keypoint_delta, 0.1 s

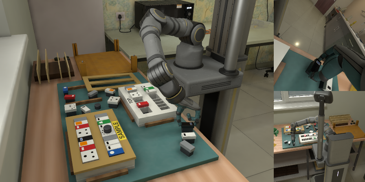R 174 469 658, 0 100 0, 100 0 -1, 25, tips 13 13 104, 13 64 105, 5 36 61. Base. Camera 1321, 0 46 89, 100 0 0

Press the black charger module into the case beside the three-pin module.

R500495500516500501486500500t501516497i502484497m500500497 B500500500
